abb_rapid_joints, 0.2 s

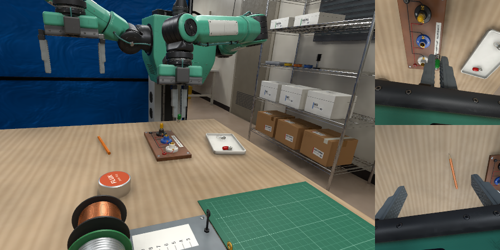R joints -21 119 19 106 115 -79 23, 505 -474 189, 0 0 -100, 0 100 0, 110. L joints 97 -17 -100 56 -87 79 -118, 617 -240 88, 16 -4 -99, 20 98 -1, 9. Torso joints 588. Camera 1151 -478 241, -85 42 -30, 43 90 5
T_ROB_R: MoveAbsJ [-21.0,118.7,18.6,105.7,114.7,-78.6,23.1], vmax, fine, tool0;
T_ROB_R: g_MoveTo 110.0;
T_ROB_L: MoveAbsJ [96.9,-16.7,-99.6,56.3,-86.6,78.7,-118.5], vmax, fine, tool0;
T_ROB_L: g_MoveTo 9.0;
Set_torso [587.8];

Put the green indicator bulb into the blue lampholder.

T_ROB_L: MoveAbsJ [97.9,-15.9,-101.0,62.1,-91.5,73.2,-119.2], vmax, fine, tool0;
T_ROB_L: g_MoveTo 6.1;
